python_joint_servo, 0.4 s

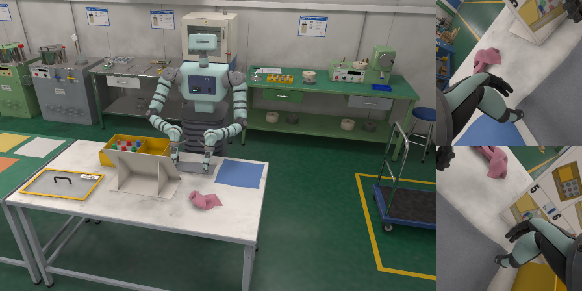R joints 37 23 -48 85 52 -94 84, 470 -94 66, -25 2 -97, 97 -5 -25, 40, tips 13 13 104, 18 65 105, 3 66 105. L joints 30 14 -31 82 44 -96 63, 480 107 65, -26 2 -97, -96 6 26, 40, tips 12 -13 104, 18 -66 105, 3 -66 105. Torso joints 371. Base. Camera 2186 444 1232, -85 -13 -50, -16 99 1
right.servo_j([0.649, 0.403, -0.839, 1.485, 0.902, -1.636, 1.458])
right.gripper.move(0.040)
right.move_thumb(0.013, 0.013, 0.104)
right.move_index(0.018, 0.065, 0.105)
right.move_middle(0.003, 0.066, 0.105)
left.servo_j([0.526, 0.248, -0.546, 1.438, 0.768, -1.676, 1.092])
left.gripper.move(0.040)
left.move_thumb(0.012, -0.013, 0.104)
left.move_index(0.018, -0.066, 0.105)
left.move_middle(0.003, -0.066, 0.105)
torso.move(0.371)
base.move(0.000, 0.000, 0.000)

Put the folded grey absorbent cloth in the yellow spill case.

right.servo_j([0.645, 0.470, -0.873, 1.622, 0.906, -1.583, 1.359])
right.gripper.move(0.042)
right.move_index(0.018, 0.066, 0.105)
right.move_middle(0.003, 0.067, 0.105)
left.servo_j([0.467, 0.293, -0.525, 1.577, 0.764, -1.712, 1.114])
